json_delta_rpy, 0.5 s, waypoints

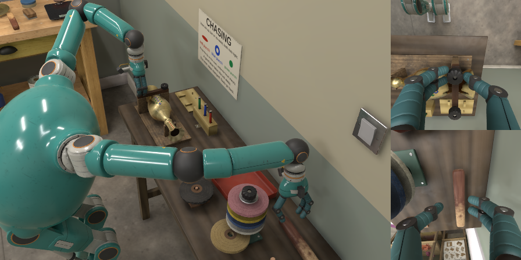R 610 -572 99, 0 -19 -98, 100 -7 1, 46, tips 0 -32 145, 12 31 146, -12 31 147. L 399 214 131, 1 0 -100, 5 100 0, 27, tips 0 22 146, 12 -21 147, -12 -22 147. Base. Camera 3 -1144 1092, 33 69 -64, 90 -43 1

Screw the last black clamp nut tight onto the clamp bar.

{"right": {"thumb": {"thumb_x": 0.0, "thumb_y": -0.5, "thumb_z": 0.2}, "index": {"index_x": 0.0, "index_y": 0.3, "index_z": 0.1}, "middle": {"middle_x": 0.0, "middle_y": 0.3, "middle_z": 0.1}}, "left": {"position": {"x": 1.5, "y": -0.7, "z": -0.4}, "rotation": {"roll": 0.4, "pitch": 0.2, "yaw": -55.7}, "grip": 0.05, "thumb": {"thumb_x": 0.0, "thumb_y": -25.5, "thumb_z": -12.1}, "index": {"index_x": 0.0, "index_y": 18.7, "index_z": -7.0}, "middle": {"middle_x": 0.0, "middle_y": 21.7, "middle_z": -9.1}}}
